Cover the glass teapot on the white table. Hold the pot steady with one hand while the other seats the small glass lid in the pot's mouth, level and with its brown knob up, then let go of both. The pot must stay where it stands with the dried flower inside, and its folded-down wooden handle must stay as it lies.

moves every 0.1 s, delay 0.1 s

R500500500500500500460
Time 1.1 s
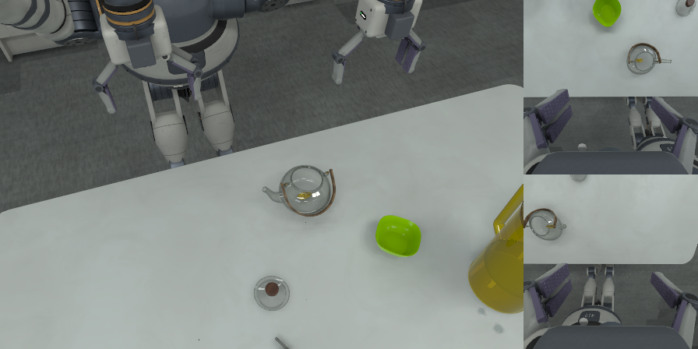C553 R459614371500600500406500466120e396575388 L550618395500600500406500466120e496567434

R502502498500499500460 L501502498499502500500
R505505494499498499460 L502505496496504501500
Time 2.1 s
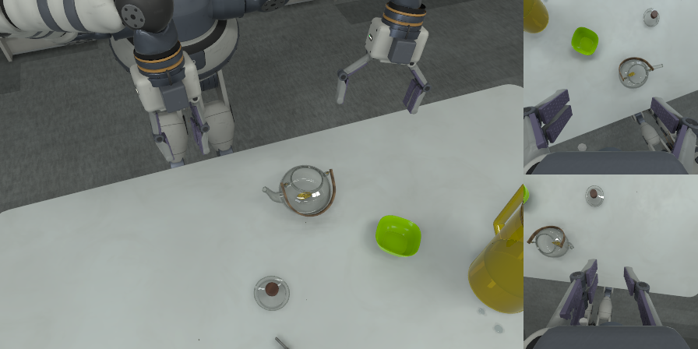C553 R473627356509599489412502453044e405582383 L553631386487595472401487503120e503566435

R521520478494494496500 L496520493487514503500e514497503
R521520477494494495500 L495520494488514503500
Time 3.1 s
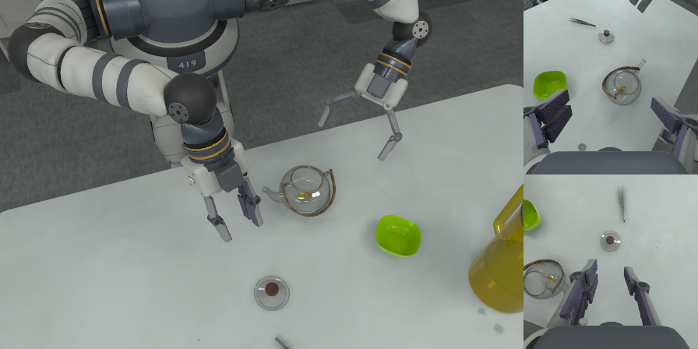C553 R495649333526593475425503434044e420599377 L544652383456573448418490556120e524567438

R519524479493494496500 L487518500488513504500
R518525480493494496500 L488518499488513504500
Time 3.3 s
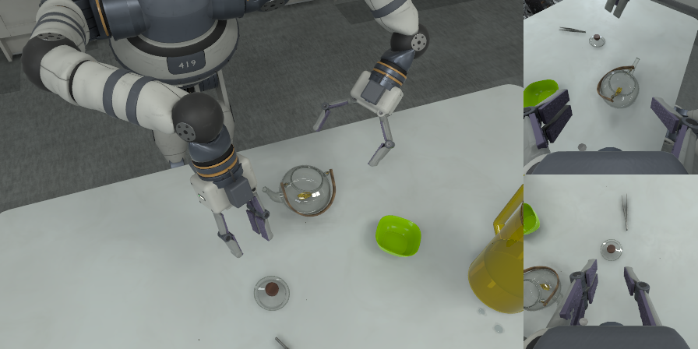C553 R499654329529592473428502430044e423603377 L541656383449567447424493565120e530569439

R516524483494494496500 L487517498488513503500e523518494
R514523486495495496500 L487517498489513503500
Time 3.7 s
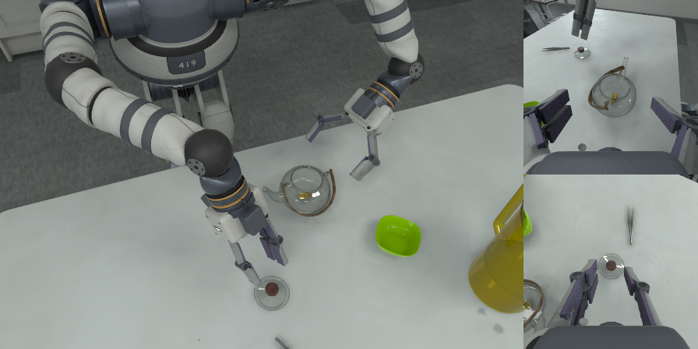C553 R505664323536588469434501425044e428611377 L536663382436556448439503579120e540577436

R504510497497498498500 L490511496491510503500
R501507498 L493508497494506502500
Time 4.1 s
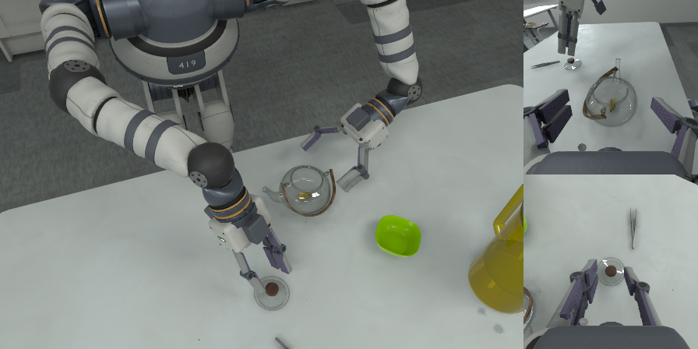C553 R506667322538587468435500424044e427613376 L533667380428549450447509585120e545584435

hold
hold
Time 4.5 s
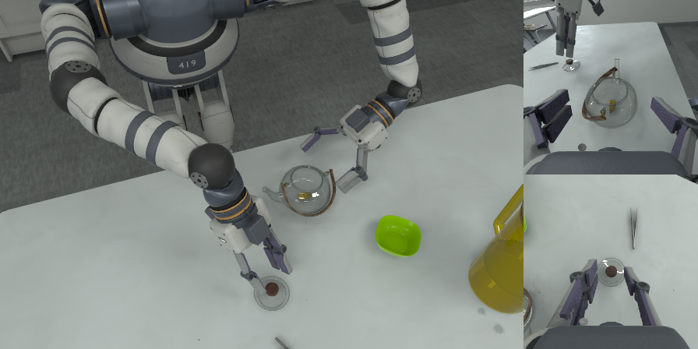C553 R506667322538587468435500424044e427613376 L532667380428549451448509585120e545584434

R503513498 L489509493
R504517497 L485511490
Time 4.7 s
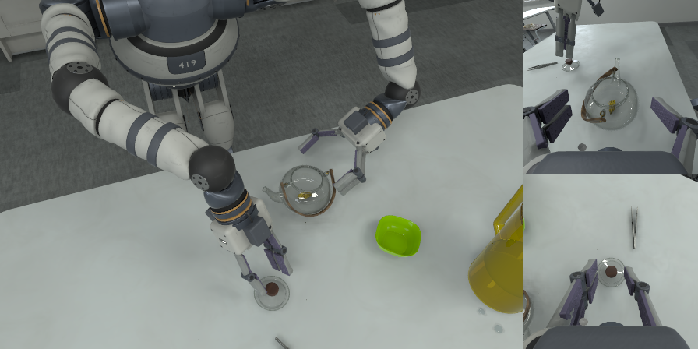C553 R507670321538587468435500424044e429615377 L530669379428549451448509585120e544585433

R504517497 L484511489500499500500e494507490
R503514497 L487509492e494506491
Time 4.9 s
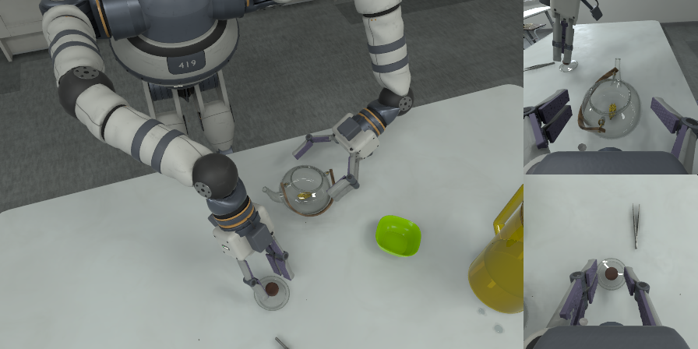C553 R508674321538587468435500424044e430618377 L527672376428549451448509585120e543586431

R501509497 L491506494
R501505500
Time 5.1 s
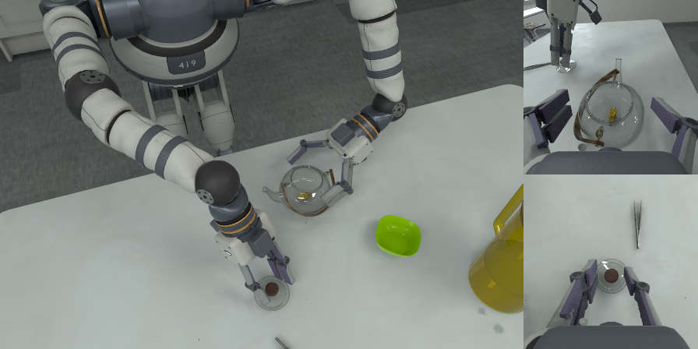C553 R508676320538587468435500424044e431619377 L525673375428549450448509585120e542587430

hold
hold
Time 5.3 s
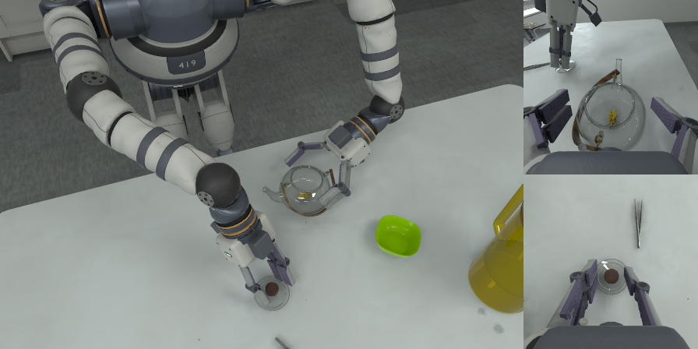C553 R508676320538587468435500424044e431619377 L524673374428549450448509585120e542587429

R500499500500500500475 L500500500500500500483
hold
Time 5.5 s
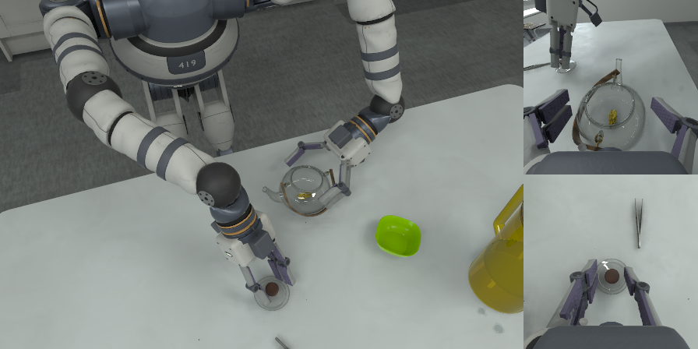C553 R508676320538587468435500424044e431619377 L524673374428549450448509585120e542587429

hold
hold
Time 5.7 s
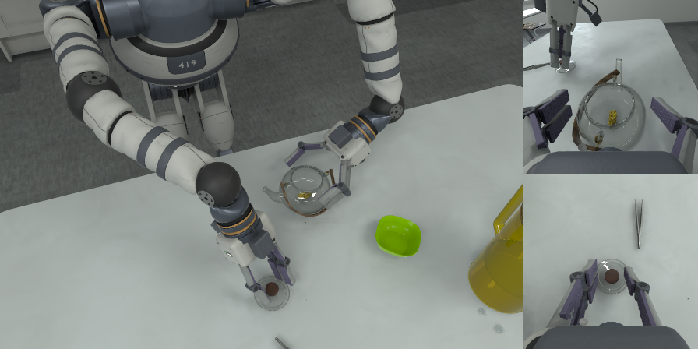C553 R508676320538587468435500424038e431619377 L524673374428549450448509585119e542587429

hold
hold
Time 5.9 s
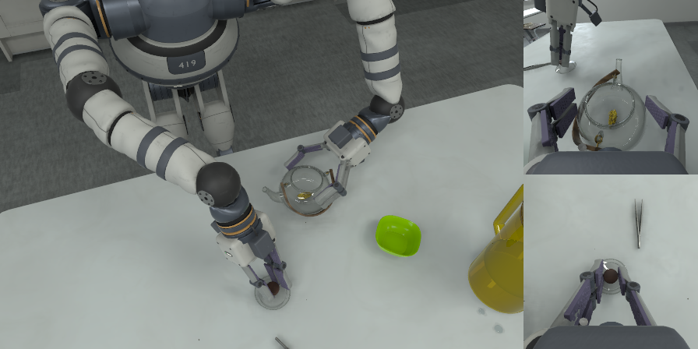C553 R508676320538587468435500424024e431619377 L524673375428549450448509585105e542587429

R500499500
R500490501
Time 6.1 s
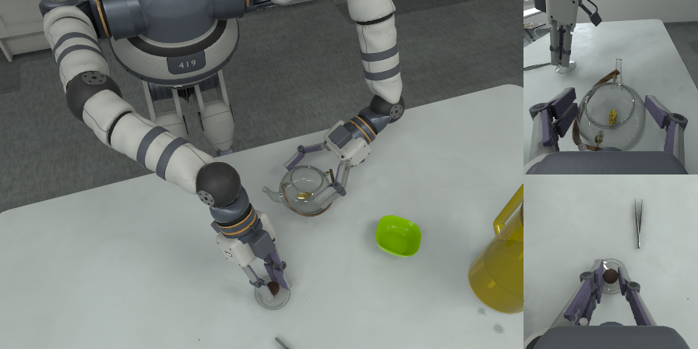C553 R508676320538587468435500424024e431619377 L524673375428549450448509585105e542587429

R501478503
R504469511
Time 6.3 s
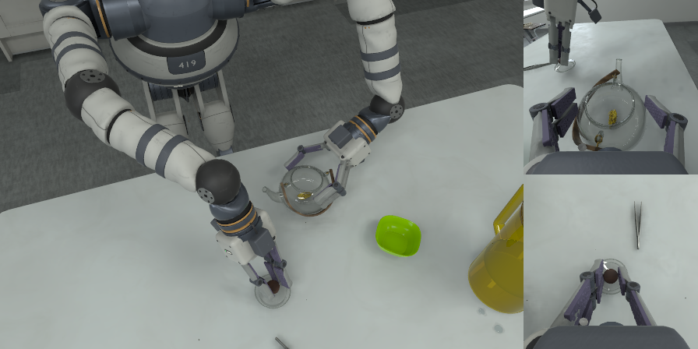C553 R508672321538587468435500424024e431617377 L524673374428549450448509585105e542587429

R507467520
R507473521
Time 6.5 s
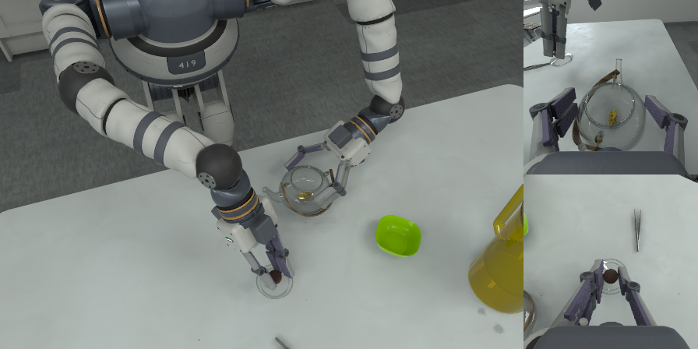C553 R510665325538587467435500424024e429612377 L524673374428549450448509585105e542587429

R506482518
R503492511
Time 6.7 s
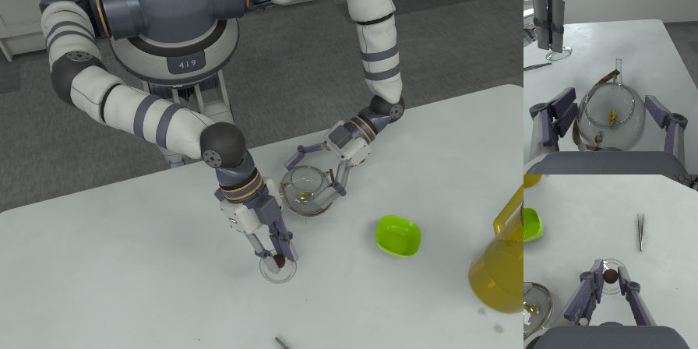C553 R511661329538587467435500424024e429608378 L524673374428549450448509585105e542587429

hold
hold
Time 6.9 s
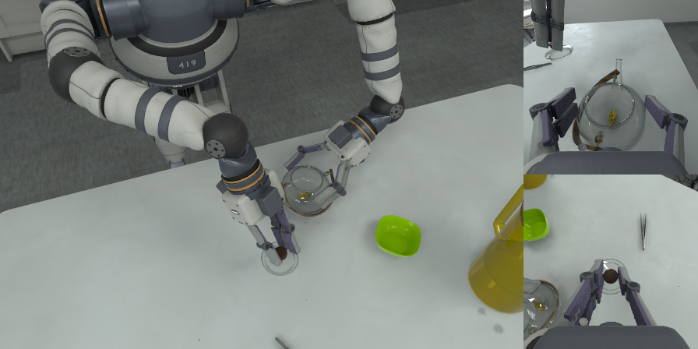C553 R511660330538587468435500424024e428608378 L524673374428549450448509585105e542587429

hold
R504495508500498500500
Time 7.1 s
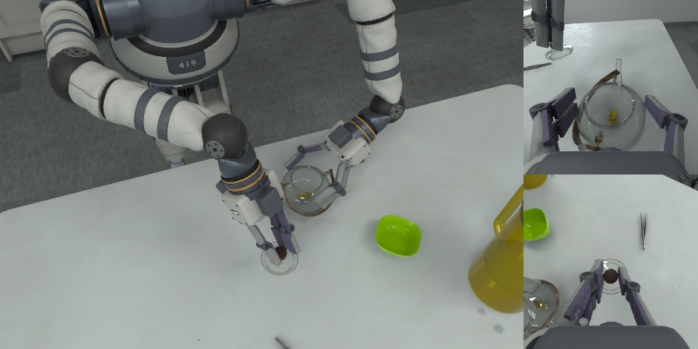C553 R511660330538587468435500424024e428608378 L524673374428549450448509585105e542587429

R507491519500496500500
R510487530500493500500
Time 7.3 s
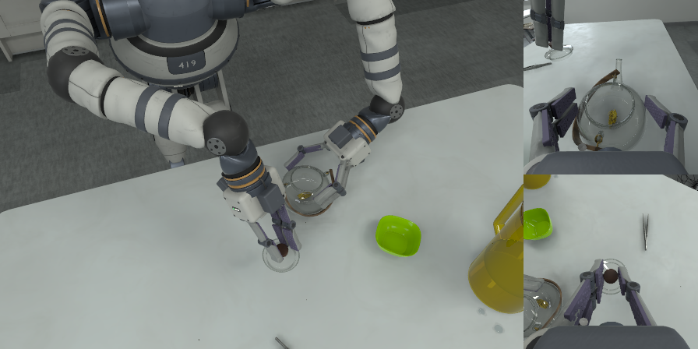C553 R513658334539587469437500422024e428606378 L524673374428549450448509585105e542587429

R513486539500491500500
R515487545500490500500
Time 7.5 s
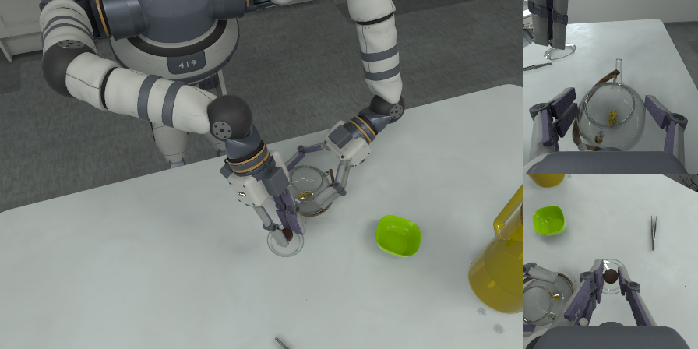C553 R515655342541586471442500418024e427603378 L524673374428549450448509585105e542587429

R516491548501490500500
R516496550501490500500
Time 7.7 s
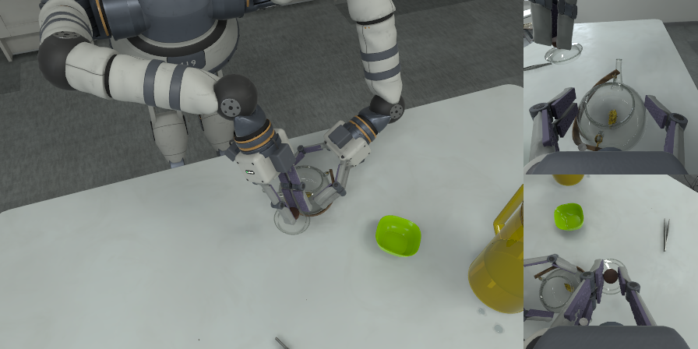C553 R518653352543586473448499414024e427600379 L524673374428549450448509585105e542587429

R516500550501490500500e508490507
R515505546501490500500
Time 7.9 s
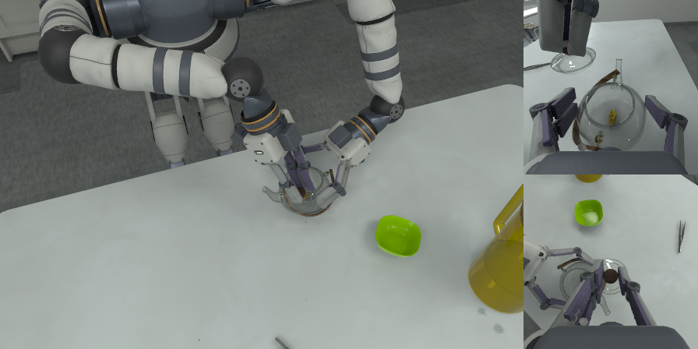C553 R521653362545586477454499411024e428598381 L524673374428549450448509585105e542587429

R513508540501491500500
R509509527501495500500
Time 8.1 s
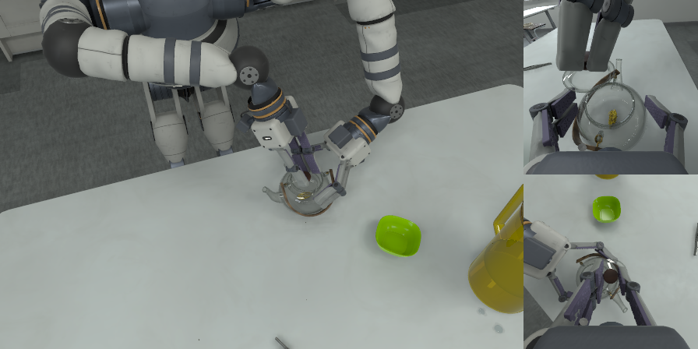C553 R524654371546586480460500408024e430597382 L524673374428549450448509585105e542587429

R505508515
R502506506
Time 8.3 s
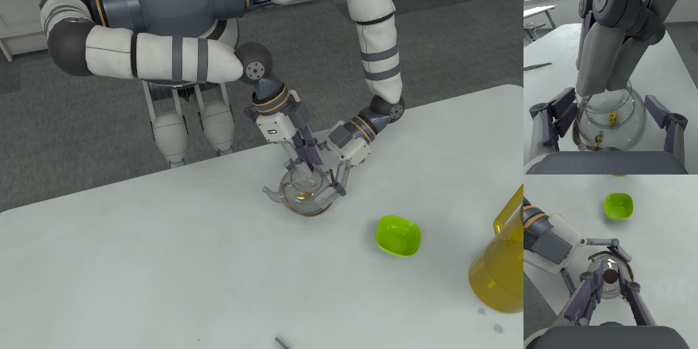C553 R525656374546587481462500408024e432597382 L524673374428549450448509585105e542587429

R501503503500499500500
hold
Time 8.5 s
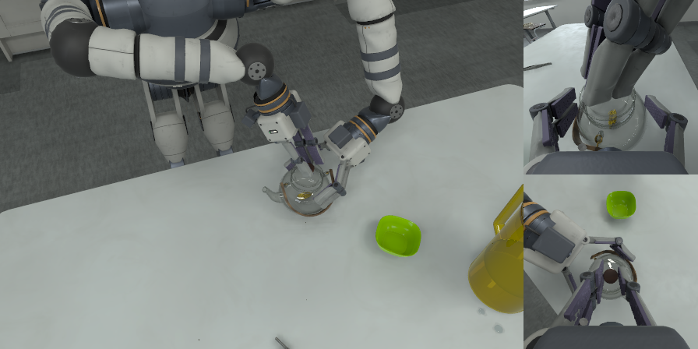C553 R525657375546587481462500407024e432598382 L524673374428549450448509585105e542587429

hold
hold
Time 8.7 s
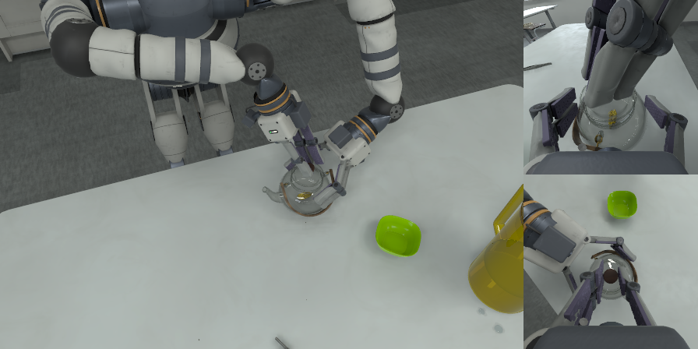C553 R525657375546587481462500407024e432598382 L524673374428549450448509585105e542587429

R500502500
R500504500
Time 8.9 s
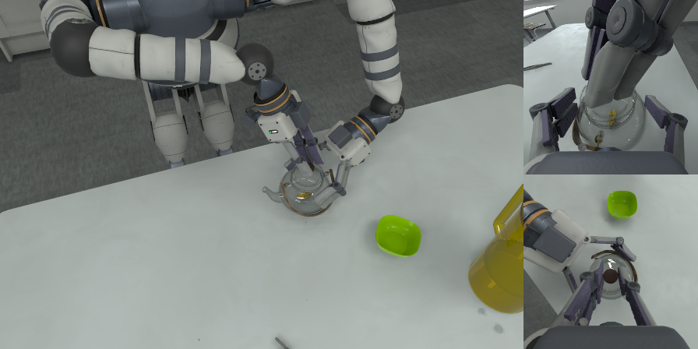C553 R525657375546587481462500407024e432598382 L524673374428549450448509585105e542587429

R500505500
R500505500
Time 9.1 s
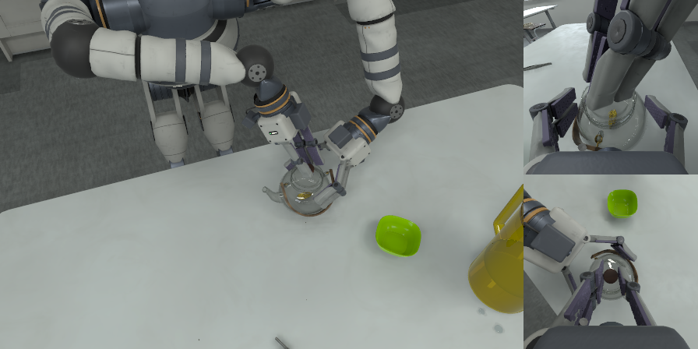C553 R525658375546587481462500407024e432598382 L524673374428549450448509585105e542587429

R500506500
R500505500
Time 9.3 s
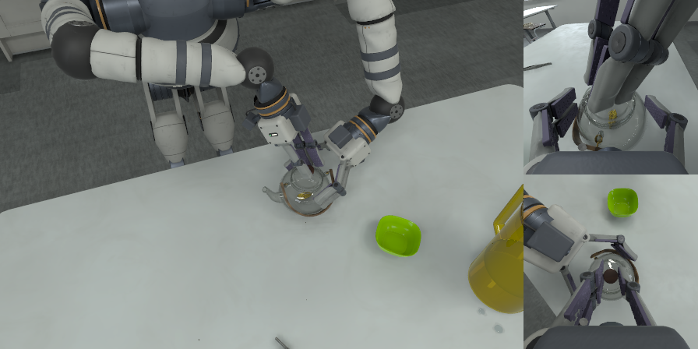C553 R525659375546587481462500407024e432599382 L524673374428549450448509585105e542587429

R500504500
R500503500
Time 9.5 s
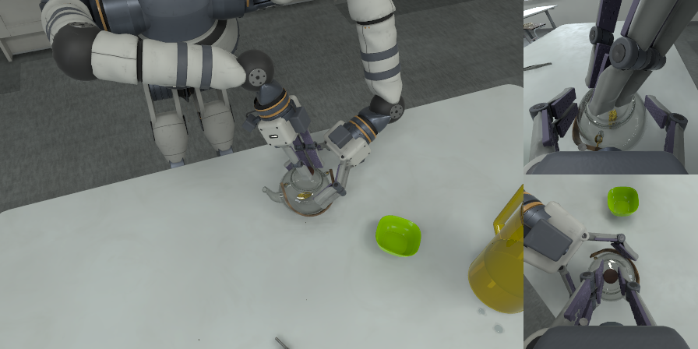C553 R525660375546587481462500407024e432599382 L524673374428549450448509585105e542587429

R500503500
hold
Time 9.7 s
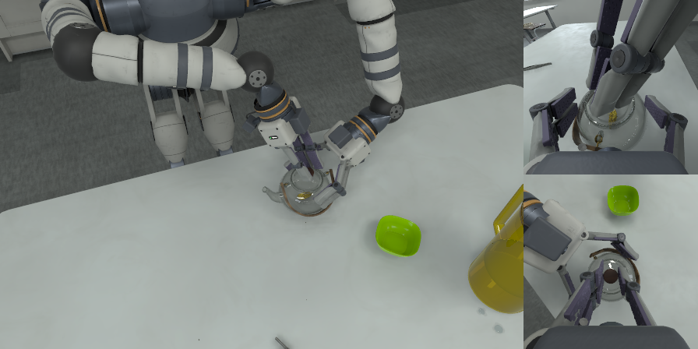C553 R525661375546587481462500407024e432599382 L524673374428549450448509585105e542587429

hold
R500501500500500500520
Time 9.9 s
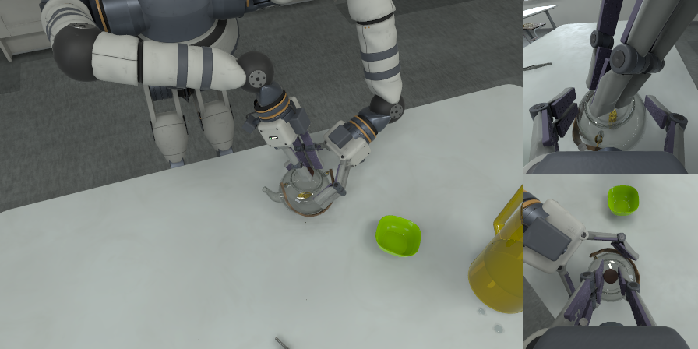C553 R525661375546586481462500407024e432599382 L524673374428549450448509585105e542587429

hold
hold
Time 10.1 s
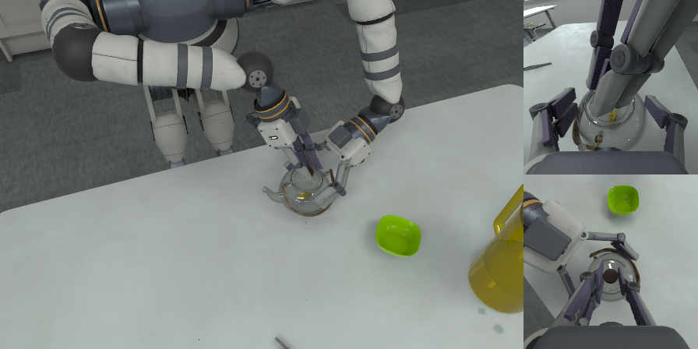C553 R525661375547586481462500407024e432599382 L524673374428549450448509585105e542587429

hold
hold
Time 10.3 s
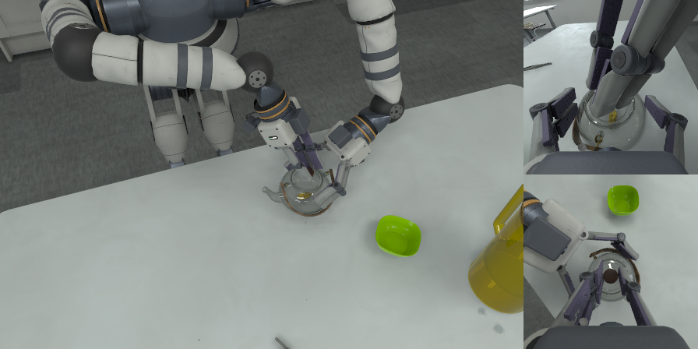C553 R525661375546587481462500407041e432600382 L524673374428549450448509585105e542587429

hold
R497495501 L500500500500500500515
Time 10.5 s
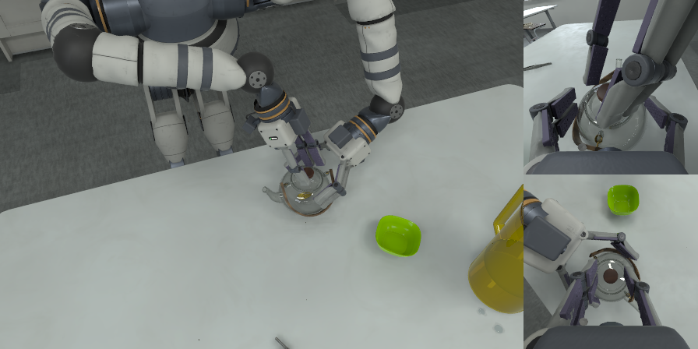C553 R525661375546587481462500407044e432600382 L524673374428549450448509585105e542587429

R492487503
R482478505
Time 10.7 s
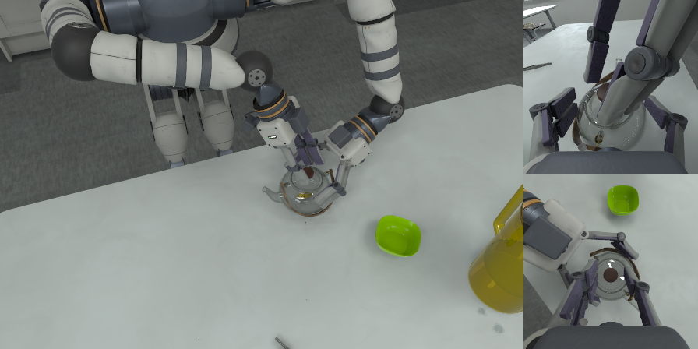C553 R524659376547586481462500407044e431598382 L524673374428549450448509585105e542587429

R471474508
R462473510
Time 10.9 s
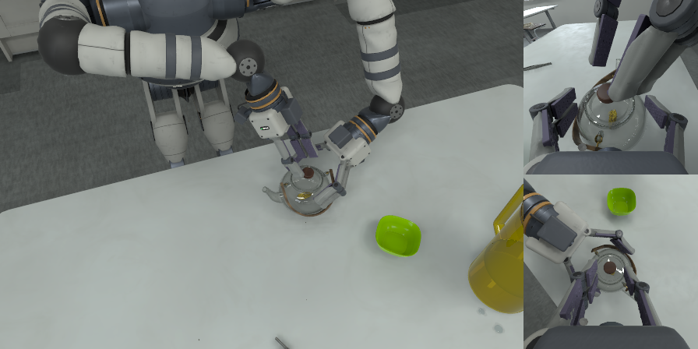C553 R518653377547586481462500407044e425594381 L524673374428549450448509585116e542587429

R459476511
R462480510 L504497503
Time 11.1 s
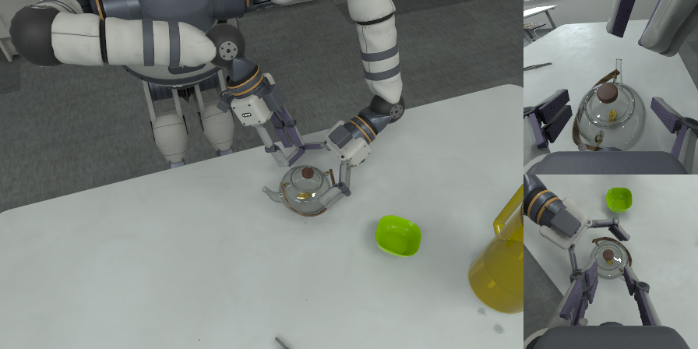C553 R509648380547586480462500407044e416589380 L524673375428549450448509585120e542587429

R472486508 L512492508
R483492505 L521484514
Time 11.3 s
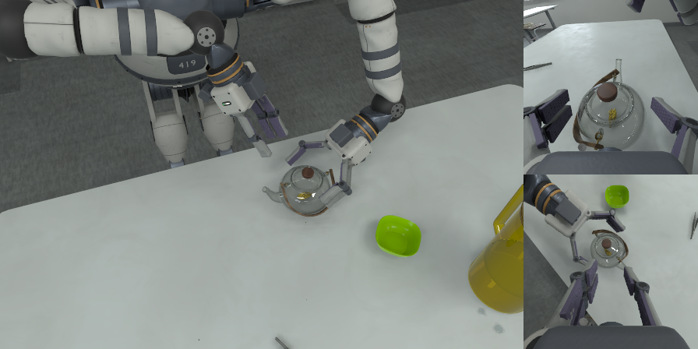C553 R503644381547586481462500407044e410587380 L527671376428549450448509585120e543586431

R492497502 L527475518
L528469519e504482519
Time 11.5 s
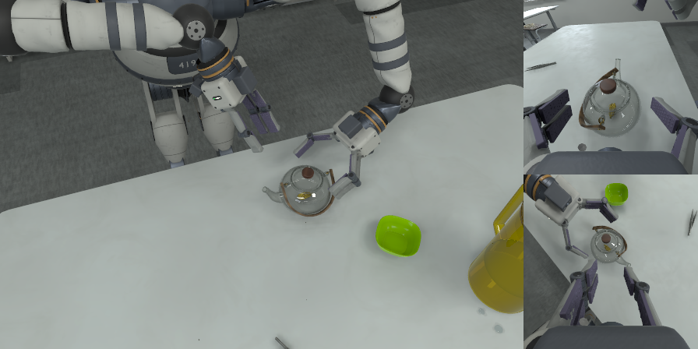C553 R501644382547586481462500407044e408586380 L532666380428549450447509584120e545583435

L525465517e500481518
L518469513e498484515
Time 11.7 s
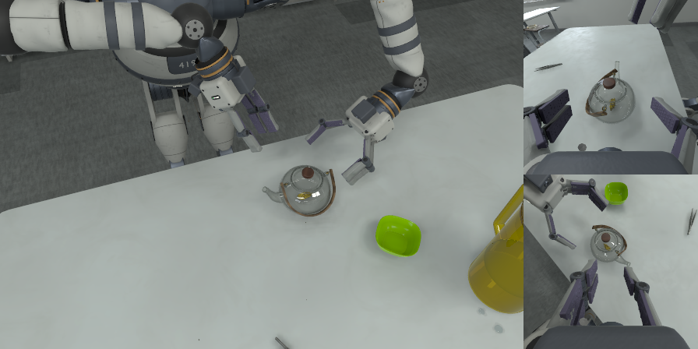C553 R501644382547586481462500407044e408586380 L538659384429549450447509584120e545579439

L512478509e499490510
L506488504
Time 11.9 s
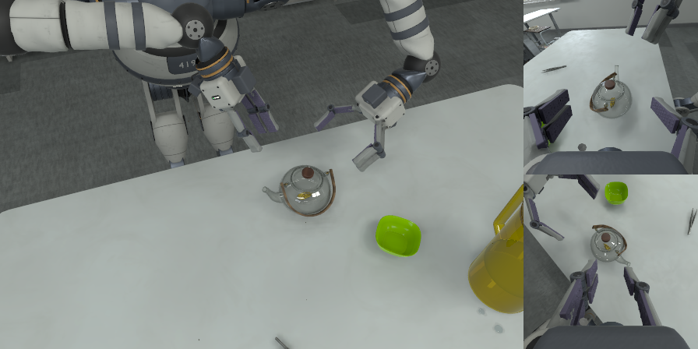C553 R501644382547586481462500407044e408587380 L540654386429549450447509584120e544576441

L503494501
L501498501
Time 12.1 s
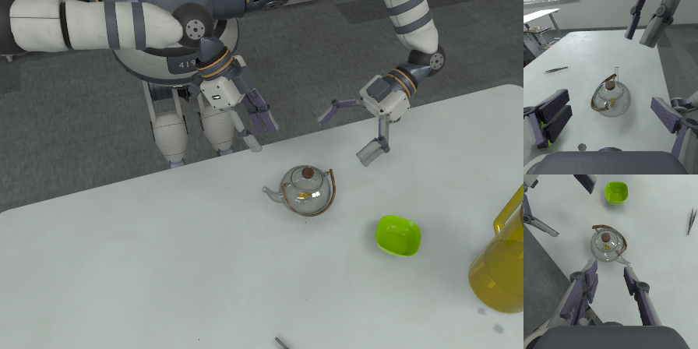C553 R501644382547586481462500407044e408586380 L541653386428549450448509585120e544576442

hold
hold
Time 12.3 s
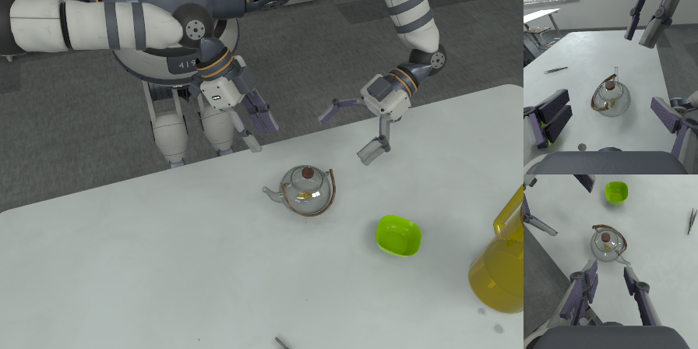C553 R501644382546587481462500407044e408586380 L541652387428549450448509585120e544575442

hold
hold
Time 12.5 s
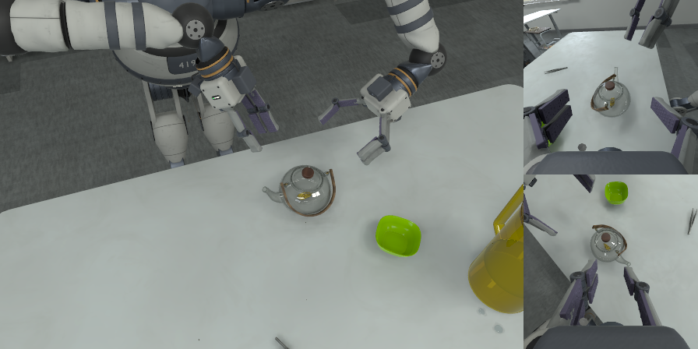C553 R501644382546587481462500407044e408586380 L541652387428549450448509585120e544576442

hold
hold
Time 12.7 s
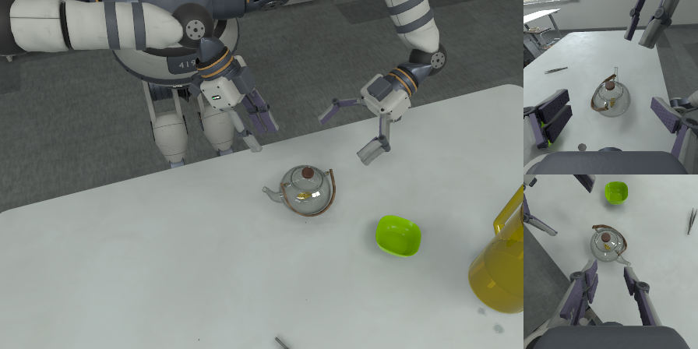C553 R501644382546586481462500407044e408586380 L541652387428549450448509585120e544576442

hold
hold
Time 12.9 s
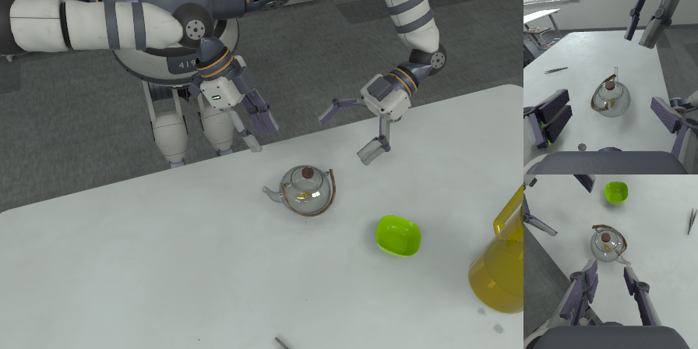C553 R501644382546586481462500407044e408586380 L541652387428549450448509585120e544576442

hold
hold
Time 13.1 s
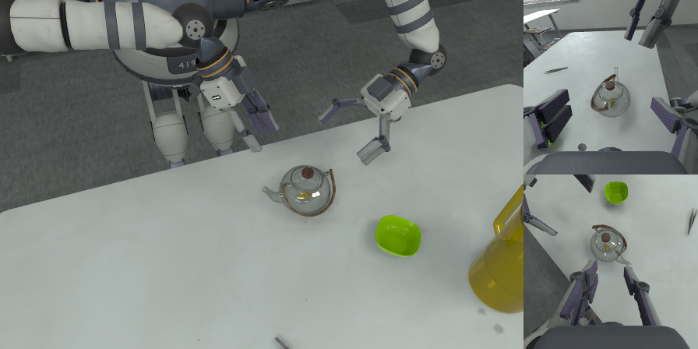C553 R501644382546586481462500407044e408586380 L541652387428549450448509585120e544576442

hold
hold
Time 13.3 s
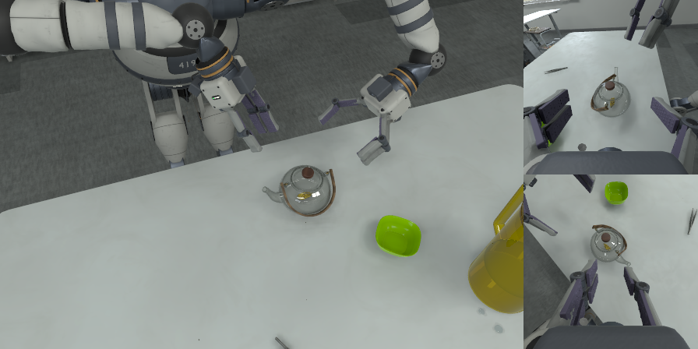C553 R501644382546586481462500407044e408586380 L541652387428549450448509585120e544576442

hold
hold
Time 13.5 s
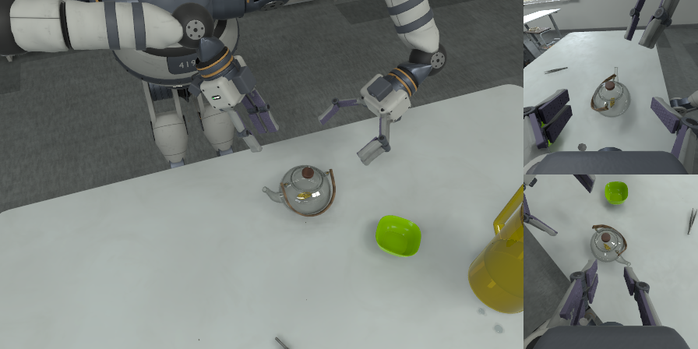C553 R501644382546586481462500407044e408586380 L541652387428549450448509585120e544576442

hold
